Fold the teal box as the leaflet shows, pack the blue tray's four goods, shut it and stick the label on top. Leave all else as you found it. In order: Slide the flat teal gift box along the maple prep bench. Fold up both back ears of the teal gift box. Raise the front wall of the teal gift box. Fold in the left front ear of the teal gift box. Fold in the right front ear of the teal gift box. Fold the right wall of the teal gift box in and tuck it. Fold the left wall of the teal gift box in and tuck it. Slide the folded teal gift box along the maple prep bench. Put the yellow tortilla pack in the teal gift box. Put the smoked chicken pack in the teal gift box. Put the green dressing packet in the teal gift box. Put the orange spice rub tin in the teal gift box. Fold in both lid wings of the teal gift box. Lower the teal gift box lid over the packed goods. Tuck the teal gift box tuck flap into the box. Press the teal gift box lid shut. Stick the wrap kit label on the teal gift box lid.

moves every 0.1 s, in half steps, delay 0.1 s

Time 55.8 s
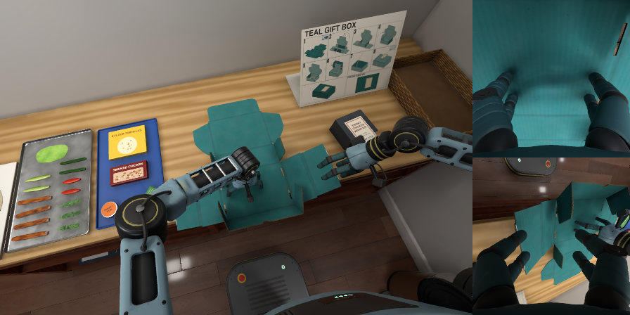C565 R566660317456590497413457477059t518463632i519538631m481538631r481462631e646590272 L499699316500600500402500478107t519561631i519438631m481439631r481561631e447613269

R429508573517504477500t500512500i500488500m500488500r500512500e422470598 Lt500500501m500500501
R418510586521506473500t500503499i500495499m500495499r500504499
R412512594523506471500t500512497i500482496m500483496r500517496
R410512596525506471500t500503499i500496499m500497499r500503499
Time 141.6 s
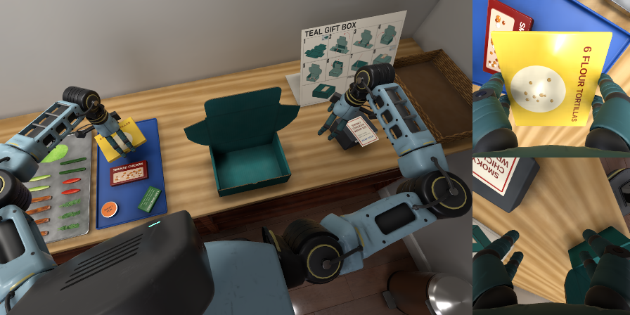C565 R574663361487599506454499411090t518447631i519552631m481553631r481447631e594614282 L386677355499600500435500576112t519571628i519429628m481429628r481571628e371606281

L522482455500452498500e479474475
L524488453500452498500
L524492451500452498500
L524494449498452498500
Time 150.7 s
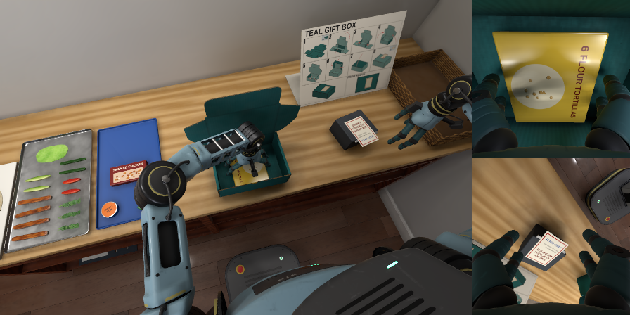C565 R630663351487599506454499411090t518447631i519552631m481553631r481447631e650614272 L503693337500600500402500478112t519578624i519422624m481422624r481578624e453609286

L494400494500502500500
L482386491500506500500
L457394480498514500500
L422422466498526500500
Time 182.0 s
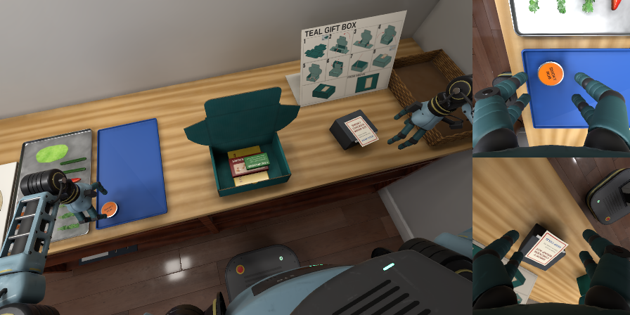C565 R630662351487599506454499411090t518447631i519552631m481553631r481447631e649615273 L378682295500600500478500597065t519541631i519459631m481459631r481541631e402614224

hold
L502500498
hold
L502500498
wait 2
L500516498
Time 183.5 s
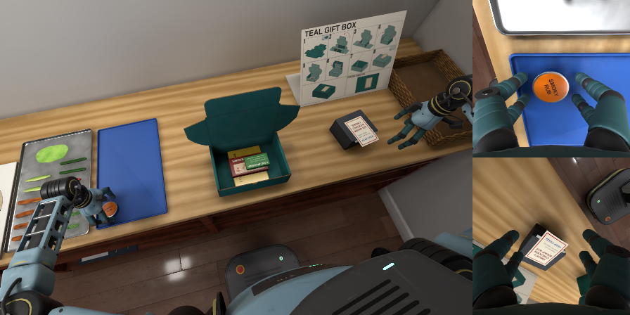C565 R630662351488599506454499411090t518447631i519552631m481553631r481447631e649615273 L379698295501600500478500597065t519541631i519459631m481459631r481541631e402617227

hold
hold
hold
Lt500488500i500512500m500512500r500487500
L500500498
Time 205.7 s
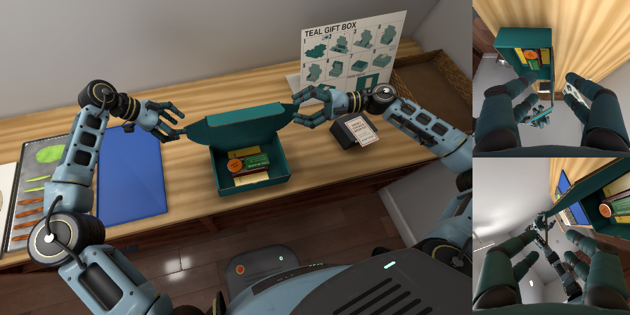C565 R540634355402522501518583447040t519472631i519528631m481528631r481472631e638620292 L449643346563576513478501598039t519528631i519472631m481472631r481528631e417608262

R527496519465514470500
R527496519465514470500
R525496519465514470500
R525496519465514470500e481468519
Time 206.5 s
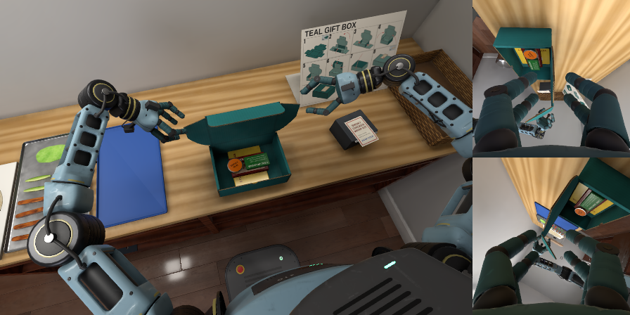C565 R549635363417556499529542414040t519472631i519528631m481528631r481472631e633611297 L449643346563576513478501598039t519528631i519472631m481472631r481528631e417608262

R507514522467516470500
R503518520467514472500
R501520520467514472500
R497520514469512475500
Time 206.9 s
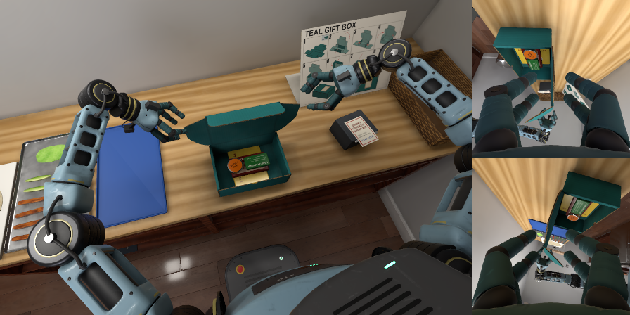C565 R551637366427568494527522406040t519472631i519528631m481528631r481472631e626607303 L449643346563576513478501598039t519528631i519472631m481472631r481528631e417608262

R490520506473512477500
R486518501479508481500
R486516497485506485500
R490512496492504490500
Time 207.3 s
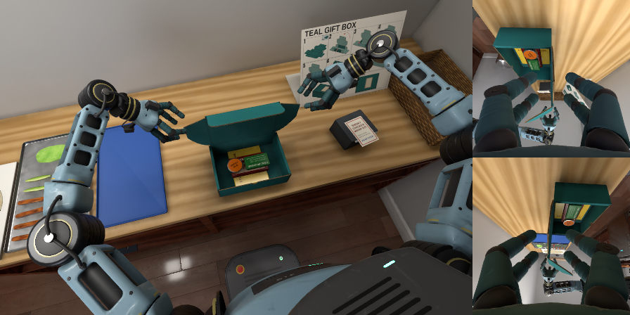C565 R549641368435575487523503403040t519472631i519528631m481528631r481472631e619606307 L449643346563576513478501598039t519528631i519472631m481472631r481528631e417608262

hold
hold
R500498496500500500500
hold
hold
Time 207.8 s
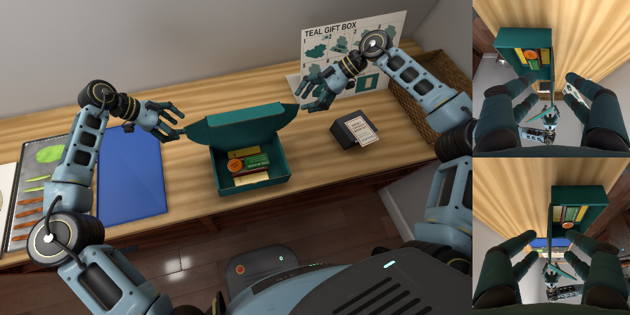C565 R548642368437577486522500402040t519472631i519528631m481528631r481472631e618605307 L449643346563576513478501598039t519528631i519472631m481472631r481528631e417608262

hold
R490512496498500500500t500506500i500495500m500495500r500506500 L510512502498500500500t500495500i500505500m500505500r500495500
R478528495 L522526505
R468542496496500500500t500506500i500495500m500495500 L534540508496500500500i500505500r500495500
R462546496496500498500t500506500i500495500m500495500r500506500 L539546510t500495500i500505500m500505500r500495500
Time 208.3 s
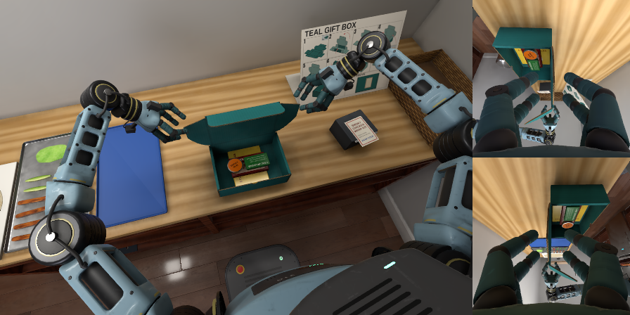C565 R546645367437577485522499402032t519477631i519525631m481524631r481476631e617607308 L451645347563576513478502597031t519524631i519476631m481476631r481524631e417609263

R466540494t500506500i500495500m500495500r500506500 L534542508t500495500i500505500m500505500r500495500
R472530493498500500500t500506500i500495500m500495500r500506500 L526532505498500498500i500505500r500495500
R484518493498500500500t500506500i500495500m500495500r500506500 L516518501t500495500i500505500m500505500r500495500
Rt500506500i500495500m500495500r500506500 Lt500496500i500505500m500505500r500495500
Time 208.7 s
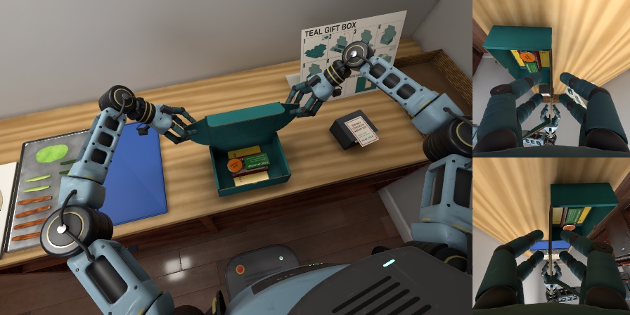C565 R540652367438577483522496403020t519483631i519519631m481519631r481482631e614609310 L457652348564576511478504598021t519519631i519481631m481480631r481519631e419611265

Rt500506500i500495500m500495500r500506500 Lt500496500i500505500r500495500
Rt500506500i500495500m500495500r500506500 Lt500495500i500505500m500505500r500495500
Rt500506500i500495500m500495500r500506500 Li500505500m500504500r500495500
R500500498500502500500t500506500i500495500m500495500r500506500 Lt500495500i500505500m500504500r500495500
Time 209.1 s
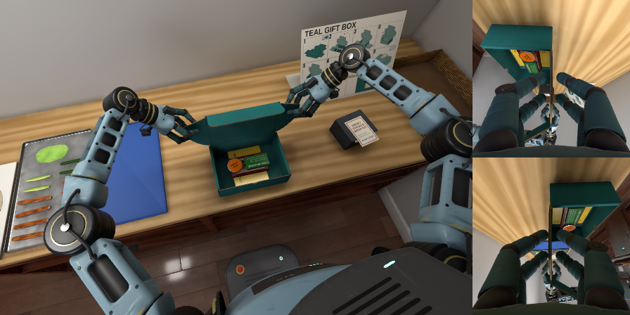C565 R540652367438577483522496403008t519490631i519514631m481514631r481489631e614609310 L457653349564576511478504597010t519513631i519487631m481486631r481514631e419611265

R500498494500506500500i500495500m500495500r500506500 L502498494500494502500t500495500i500505500m500505500r500495500
R502498490500514500500i500495500m500495500 L502498490500486502500t500495500i500505500r500495500
R503498484500526500500t500502499i500499499m500499499r500502499e535488480 L505498484500474502500t500495500i500506500m500505500r500495500
R503498478502536498500t500511494i500486493m500486493r500514492 L507496478500464500500t500501500i500503500m500502500r500495500
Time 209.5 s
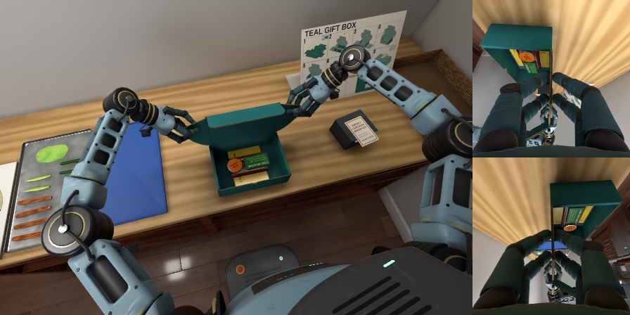C565 R540652366437577486517496402000t519494632i519510632m481510632r481494632e617608308 L457653348563577514474504596001t519508631i519491632m481490631r481508631e417611262

R501498474502544498500t500520488i500474484m500473483r500527482 L509498476500456500500t500491496i500514493m500513494r500487494
R501496472500546498500t500525483i500466476m500465475r500533475 L511498473500454500500t500482489i500526483m500526484r500476484
R499496472500548500500t500524485i500467478r500531477 L513496475500452502500t500475484i500533475m500534475r500468475
R497496474500548500500i500468478m500466476 L515496475500452502500m500533476r500469476
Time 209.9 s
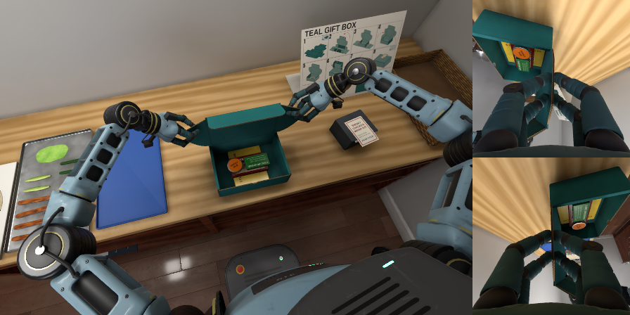C565 R540652363437577502492497400000t519496630i519508630m481509630r481497630e626606302 L459653345557577529451504587000t519508631i519495631m481492630r481505630e410609253

R495496474500548498500 L517496477500452502500t500477486i500531477r500470477
R493496474500548498500 L517496479500452500500m500532477
R491496474500548498500 L519496481500452500500
R489498474500548500500 L521496483500452500500
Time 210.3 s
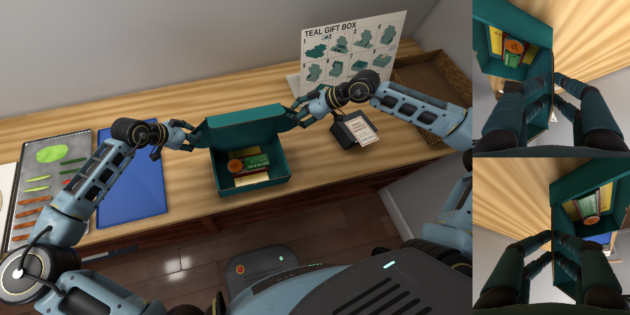C565 R539652360441578520465497406000t519496630i519508630m481509630r481496630e631603298 L461652342545578543428503570000t519507630i519495630m481492630r481505630e407607246

R487498477500548500500 L523496485500452502500
R485498477500548498500e490466498 L523496487500452502500
R483498479500548498500e480462505 L524496489500452502500
R481498479500548498500 L524496489500452500500
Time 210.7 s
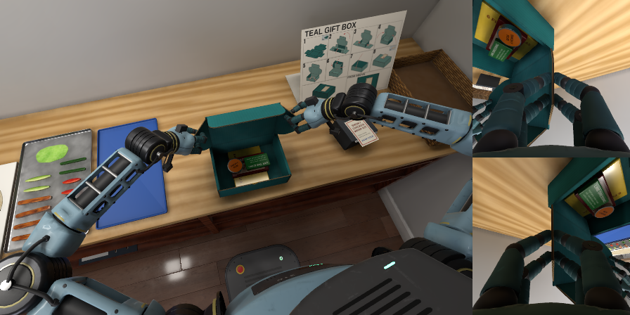C565 R538652356449578536440497420000t519496630i519508630m481509630r481496630e630598297 L464652340531578554412502547000t519507630i519495630m481493630r481505630e407604244

R481498481500548498500 L526496491500452500500
R479498481502548498500 L526496493500452502500e522472533
R479498483502548498500 L526496495500452502500
R477498485502548498500 L526496497500452502500
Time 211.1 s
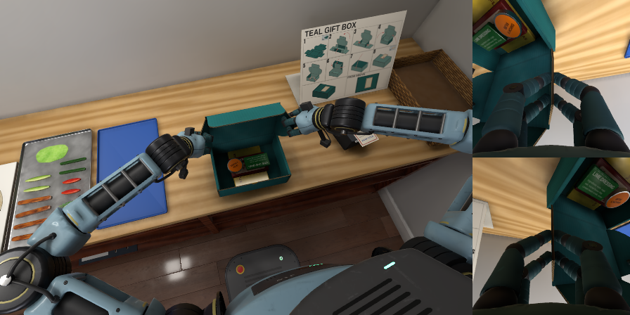C565 R535652353464579550418498443000t519496630i519508630m481508630r481496630e625593299 L468652338512579560401502517000t519507630i519495630m481493630r481506630e410600249

R477498487500548498500e443484533 L526496497500452502500
R477498489500546498500e440494535 L526496499500454502500
R475498489502542498500e444522541 L524496501500456504500m500531479r500468477
R473498489502540496500e454594554 L524498503500460504500e539512560
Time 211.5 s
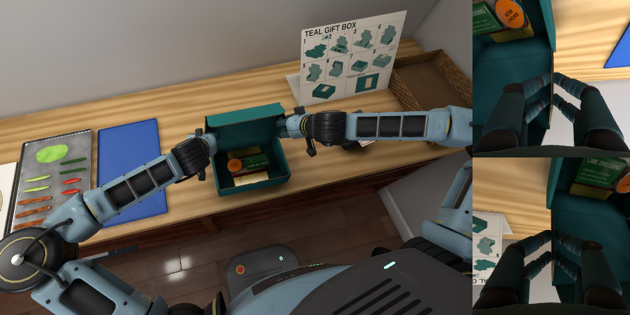C565 R532652352477579557407499465000t519496630i519508630m481508630r481496630e616591304 L471652338497579561400502492000t519507630i519495630m481493630r481506630e416596257

R482498493502532498500e466624552 L520496501500468502500e526542551
R492498496500520498500i500468477m500468477e480602533 L512498501500480502500e512548535
R500498500500510500500
hold
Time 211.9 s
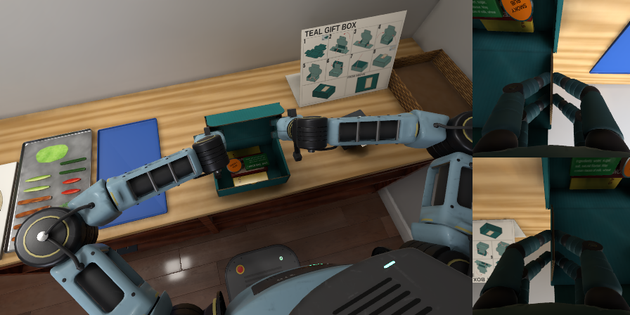C565 R529652351488579560402500481000t519496630i519508630m481507630r481495630e612607310 L473652339485579559403501475000t519507630i519494630m481494630r481506631e419601263

hold
hold
Rt500518490i500474485m500475485r500526484 Lt500483490i500525484m500524485r500474483
Rt500506497i500491496m500491496r500509496 L502498498500500500500t500494497i500509495m500509496r500490495
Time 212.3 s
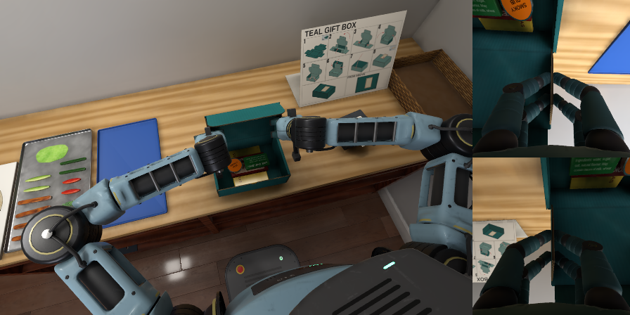C565 R530652351489579560402500482000t519496630i519508630m481508630r481495630e612607311 L473652339485579559403500475000t519507630i519494630m481494630r481506630e419602263

Rt500499500i500501500m500501500r500499500 L502498498t500501500i500499500m500499500r500501500
Rt500497500i500503500m500503500r500497500 Lt500503500i500497500m500497500r500503500
R500498496t500495500i500505500m500505500r500495500 Lt500505500i500495500m500495500r500505500
Rt500482500i500518500m500517500r500482500 Lt500517500i500481500m500482500r500518500
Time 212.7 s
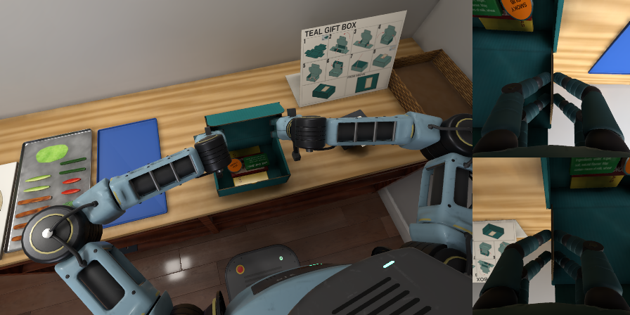C565 R530652351489579560402500482002t519492631i519510630m481510631r481492631e612607311 L473652339485579559403500475002t519510631i519492631m481491630r481509631e419602263

Rt500472498i500524500m500524500r500470498 Lt500528499i500475500m500476500r500529498
Rt500472497i500518500m500519500r500476499 Lt500528498i500479500m500480500r500524499
Rt500477496r500487500 Lt500521498m500488500r500512500
Rt500486497i500504500 Lt500511498r500502500
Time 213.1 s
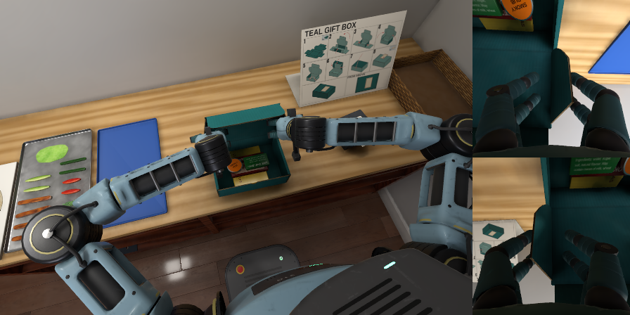C565 R529652351489579560402500482051t519464630i519531631m481531631r481468630e612607311 L473652339485579559403500475052t519539630i519470631m481470631r481534630e419602263

Rt500493499 Lt500504499
R504498498500496500500t500499501i500496500m500496500r500504500 L498498496500504500500t500499500
R506498498500492500500t500515502i500483497m500483497r500516497 L496496496500508500500t500496501
R510496500500484500500t500526500i500471492m500471492r500529492 L492496494500516500500t500494502
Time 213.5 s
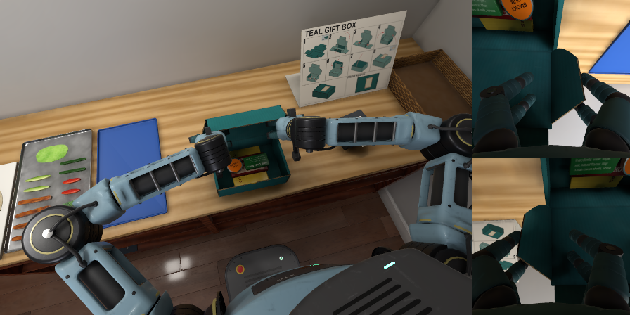C565 R530652351488579560402500481061t519454628i519531631m481531631r481468631e613607310 L473652339485579559403500476062t519545629i519467631m481468631r481534631e418602262

R512494499500478500500t500529497i500467487m500467487r500533488 L490494494500522500500t500493502
R516494501500470502500t500502502i500513502m500513502r500488502 L486494493502530498500t499492501
R518492499500464502500r500477505 L482492491502536498500t499493501
R522490499500458502500m500530507r500470505 L476492491502542498500t500494500
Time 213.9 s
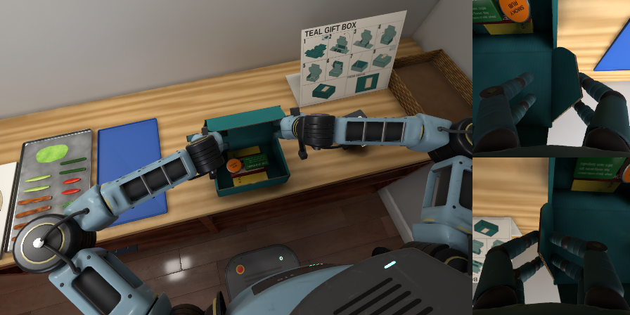C565 R532651352480579558405500468020t519476629i519512626m481513627r481484628e619608307 L471651338494579561401501489054t518537631i519467631m481468631r481534631e414603256

R526488501500454502500m500515502r500486501 L473490489500546498500
R532482501500452502500m500505501r500497500 L471484487500548498500t501499500
R538474500500452502500r500503500 L467474486500548498500
R542466498500452502500m500499500 L463466482502548498500
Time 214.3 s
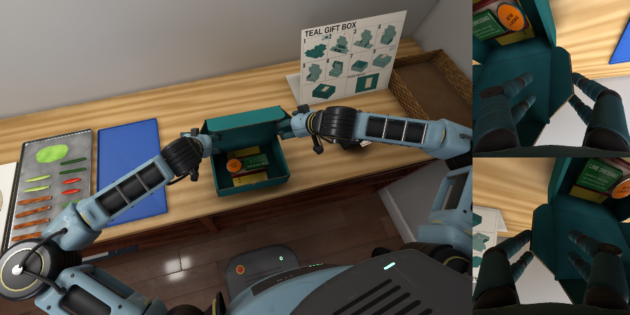C565 R536648352463579549419499441049t519467632i519532631m481534631r481465631e629610300 L467649336513579560402502519050t519533631i519467631m481468631r481534631e408606246

R546464502500450502500 L457462482502548498500
R557474515502452506500 L442474491504548496500t500499500
R566492537504454508500 L424492504506548496500
R573516559507458512500 L411516522512544491500
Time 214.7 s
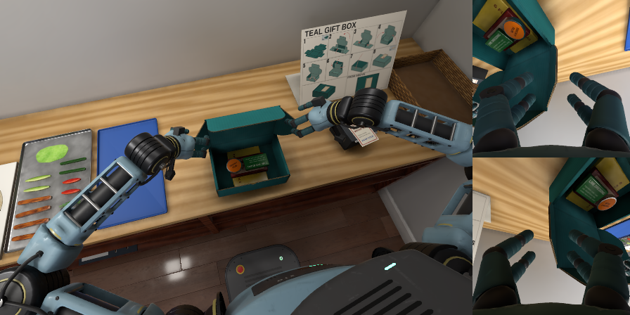C565 R545644354449577537439497421049t519467632i519533631m481533631r481467631e637612293 L458644334531577555411503546050t519533631i519467631m481468631r481534631e404609237

R569532571509460514500 L410534534514540491500
R545548568509464516500 L432548543514534489500
R517554555509470514500 L462554544514528491500e507522530
R494550538506478510500e479516525 L490550539512522493500e510518536
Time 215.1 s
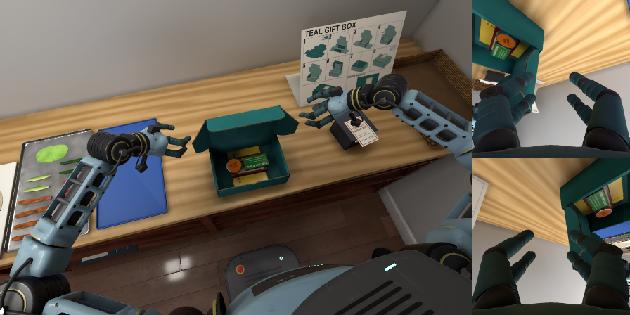C565 R553649364436572528456496410049t519467632i519533631m481533631r481467631e638616292 L446650340546572552422505562049t519533631i519467631m481468631r481534631e404613237

R487540525506484508500 L501540528508516496500e510514534
R491524512 L505524516506510498500
R494510504502496502500
hold
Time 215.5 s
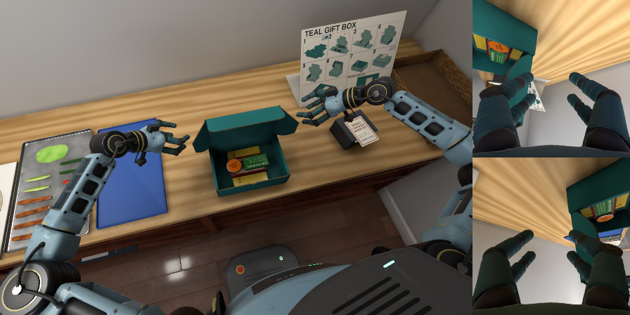C565 R551656369431568524465497406049t519467632i519533631m481533631r481467631e636618294 L446656345553568550428504570049t519533631i519467631m481468631r481534631e405615241

hold
hold
hold
R489498484504500502500 L510498494504502502500
R477498471508502502500 L522498489508502502500
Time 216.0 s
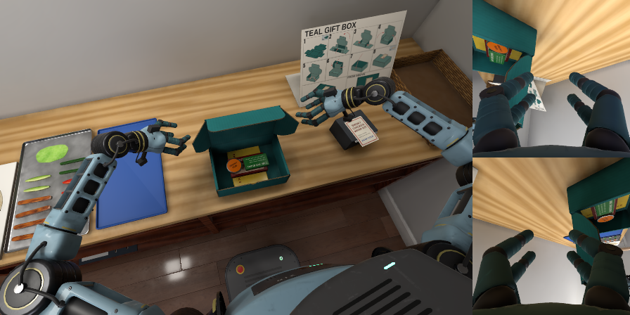C565 R551656369431568523465497406049t519467632i519533631m481533631r481467631e636618294 L446657345553568551428503570049t519533631i519467631m481468631r481534631e405615241

R464498456506500502500 L541498480506504502500
R456498450502496500500 L555498475500506500500
R458500462498482500500 L551498484498520500500
R465500480496466500500 L540498496498532500500
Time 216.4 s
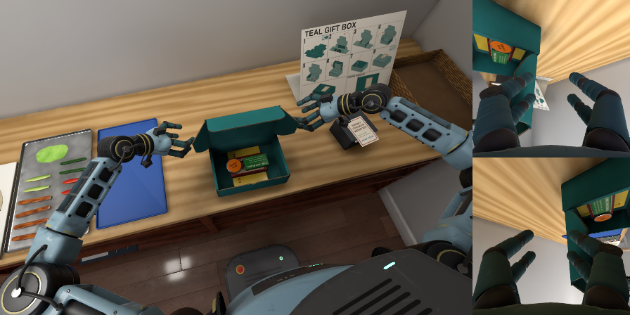C565 R545656362430567525466499406049t519467632i519533631m481533631r481467631e637618294 L453656342554567551430501572049t519533631i519467631m481468631r481534631e405615240

R474500497496456500500 L526500507498544498500m500499500
R474500501498452500500m500501500 L523500511498546498500
R476498501498452502500m500502500 L523498511498548498500
R476496499498454502500 L522496509500548498500
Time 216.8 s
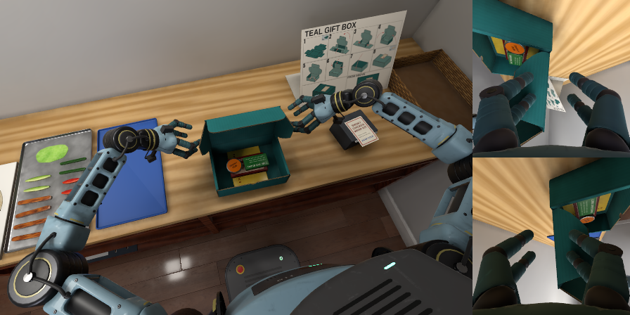C565 R540656361427568506490497401049t519467632i519533631m481532631r481467631e630620300 L458657344565567536450503586049t519533631i519467631m481468631r481534631e409617249

R476496497498456502500 L524496507500546498500
R474498495500458502500m500503500 L524498507500542498500m500497501
R474498495500460502500 L524498507500540498500
R476498497500460502500 L524498507500538498500
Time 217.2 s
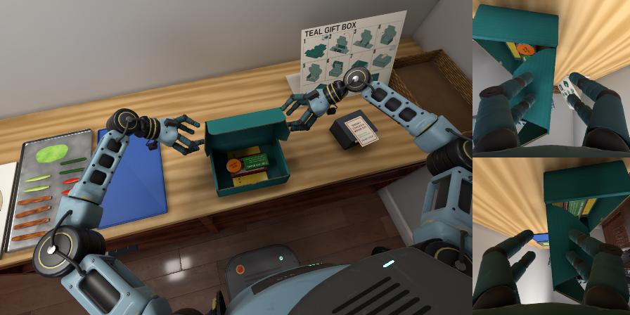C565 R536656361427567486516497401049t519467632i519533631m481532631r481467631e620621307 L462656345573567517474503597049t519533631i519467631m481468631r481534631e415618260

R476498497500460500500m500503501 L524498507500538500500
R476498497500460500500 L524500507500538500500
R474498495500462500500 L524500507502540500500
R474498495500464502500 L526498505502538500500
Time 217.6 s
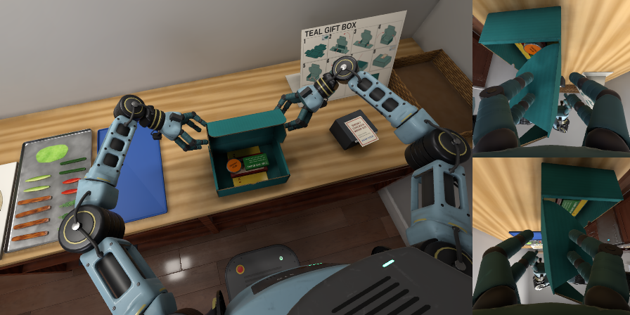C565 R532656360432566469539496408049t519467632i519533631m481534631r481467631e608621312 L465656346575566500497504600049t519533631i519467631m481466631r481534631e424619270

R478500493502472502500m500501500 L526498503502530500500m500499500
R482500491504480500500 L522498499504520502500
L516498495
R494500492m500499500 Lm500501500
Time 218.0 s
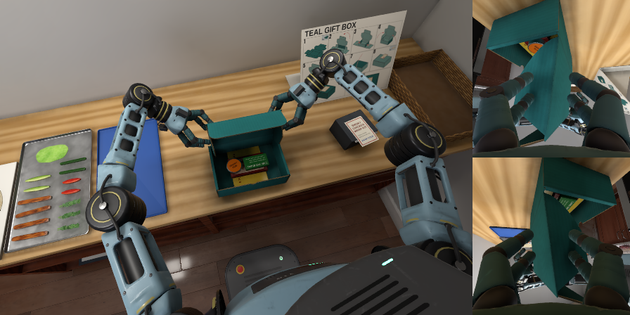C565 R529656360437566458554498416049t519467632i519533631m481535631r481467631e600621315 L469656347574566487515502599049t519533631i519467631m481465631r481534631e432619276

R498500494502500500500
Rm500498500
L502500498m500502499
Rm500498500
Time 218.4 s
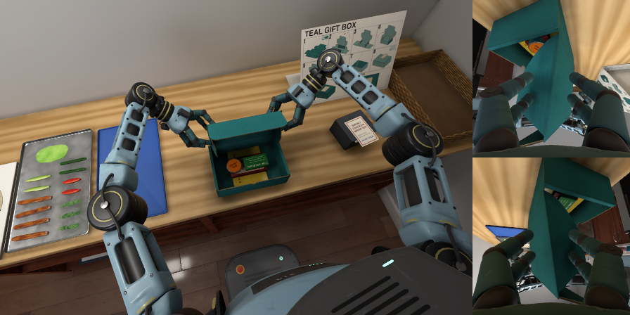C565 R528656359438566458555499417049t519467632i519533631m481535631r481467631e600621315 L469656347574566487516501599049t519533631i519467631m481465631r481534631e431619276

R502500490508502500500m500498500 L502502492506500502500
R503504478518500501500m500498500 L505504478518500505500m500503500
R506506466530500505500m500498500e573494479 L508506466528500507500
R506506458536498506500e579498472 L510506455536500508500e423496430
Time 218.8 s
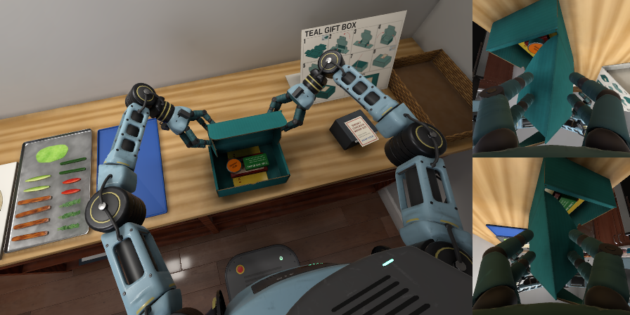C565 R529657357437568463556506417049t519467632i519533631m481533631r481467631e606621313 L470657345572568492517494598049t519533631i519467631m481467630r481534631e425619272

R508508456538498508500e581498466 L510508453538500508500
R510512457540500508500e578506460 L508512456542500508500m500501501
R510518457545500510500 L508516458544500508500
R510518457547500510500 L508518458545500510500
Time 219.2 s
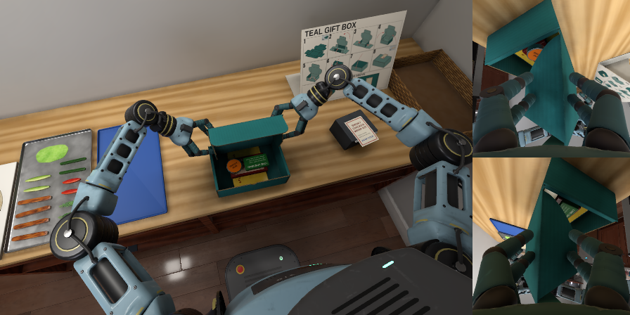C565 R530659351434572480555529422049t519467632i519533631m481533631r481466631e620621307 L471659338569572509518471594049t519533631i519467631m481468631r481534631e414619258

R510520459545500510500 L508520458545500510500
R510522463543500510500 L506522462543500510500r500498500
R510524465540500508500r500503499 L504524466542502508500r500497501
R510526467540500508500 L503524468540502508500m500499500
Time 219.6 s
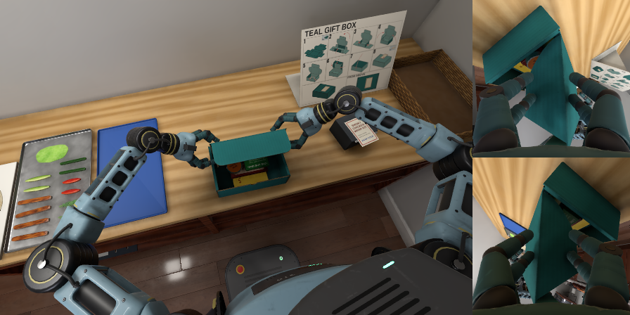C565 R532662345430571499553551432049t519467632i519533631m481533631r481465631e631622299 L472663332564571528520449584049t519533631i519467631m481468631r481535631e407620246

R511524471538496504500 L503522470537504510500
R511518479534488498500 L499518476531510517500r500496500
R511514485532482491500r500504499 L497516480525516521500
R512514489529480487500 L495516484521520525500r500495499
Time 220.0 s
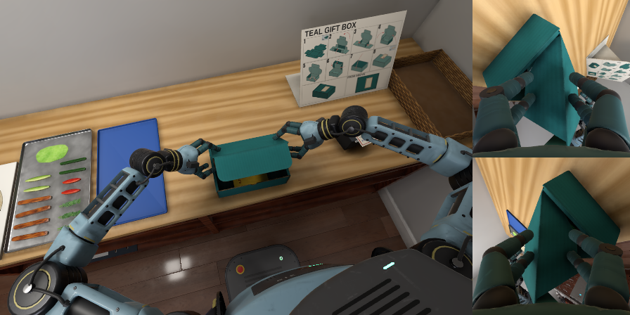C565 R533666342429570510554563445049t519467632i519533631m481533631r481465631e636623294 L472666329561570538527437573049t519533631i519467631m481467631r481535632e405621239

R510514490527480483500m500499500r500505500 L495516486517520525500
R507514488521482481500 L497514486513520525500
R505514488517482479500m500501500 L497514486509520526500r500495499
R505514488515482479500 L499514486505518526500r500494499
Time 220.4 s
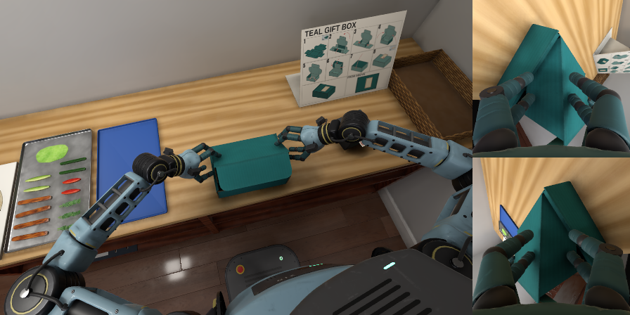C565 R535668340435575513566564461049t519467632i519533631m481532631r481467631e636622294 L471669327555574539544435562049t519533631i519467631m481467631r481534631e405621238

R505522486517484481500 L499522484507516524500
R507532482519488487500 L501530480511512520500
R507540478520492493500 L503538478515508515500
R505540480518496497500r500503500 L503540480514504509500
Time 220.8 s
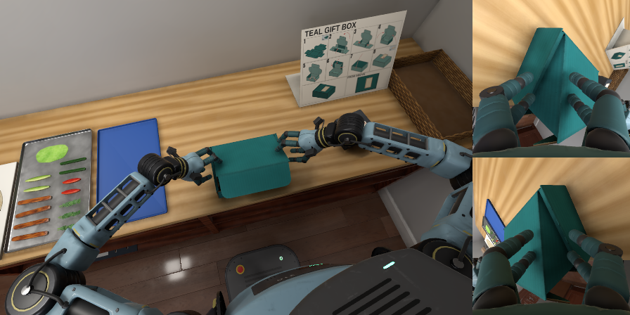C565 R536673338441579515575561474049t519467632i519533631m481533631r481467631e636623293 L471673324548579538557439554049t519533631i519467631m481467631r481533631e404621238

R501524486510498500500
R500500496500500500500 L502502496500500500500e500496502
R498476508492500498500r500502500 L498476508492500498500e503484516
R497458516486500497500 L497458516486500499500e507480530
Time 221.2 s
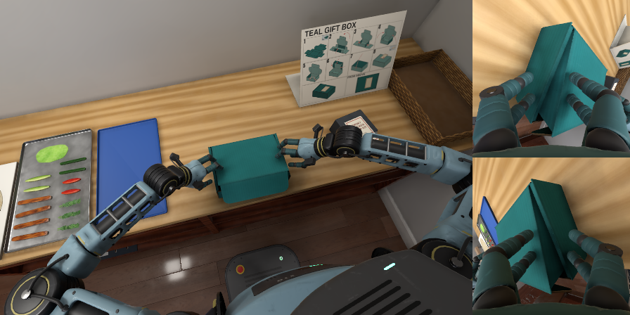C565 R536676336441579518576562478049t519467632i519533631m481533631r481469631e637623293 L471676323546579541559438551049t519533631i519467631m481467631r481531631e404621237

R495450524482498493500r500498500 L495450524480502499500r500498500
R494444534480496491500 L494446532476504501500r500499500
R493452530482496491500 L493452530480504501500r500501500
R495468518 L497468520r500503500
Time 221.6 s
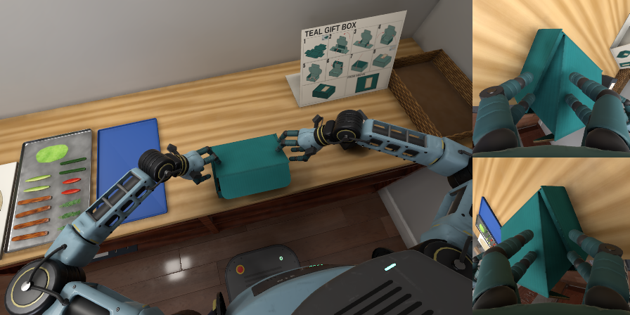C565 R535667342445583508579555472049t519467632i519533631m481533631r481468631e632621298 L470668328547583529560445558049t519533631i519467631m481467631r481529631e407618245

Rr500499500
hold
R502498496500500500500 L500496496500500500500r500502500
L500498498
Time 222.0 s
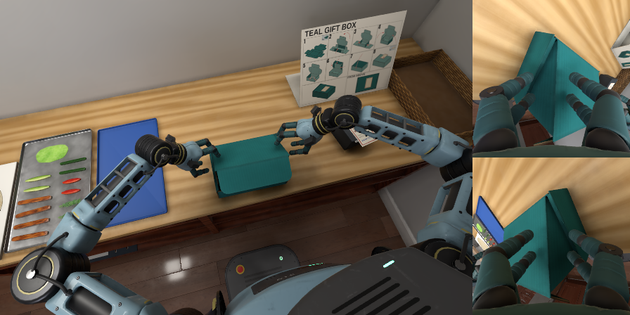C565 R535665342446584506580553471049t519467632i519533631m481533631r481467631e630620299 L470666329547584528561446559049t519533631i519467631m481467631r481532631e407617246

hold
R502498502t500506499i500494500m500494500r500506500 L498498500t500506500i500494500m500494499r500506500
R510486506i500489500m500489500r500511500 L488486501t500518500i500482500m500483499r500518500
R519470515i500490500r500510500 L476470501m500483500
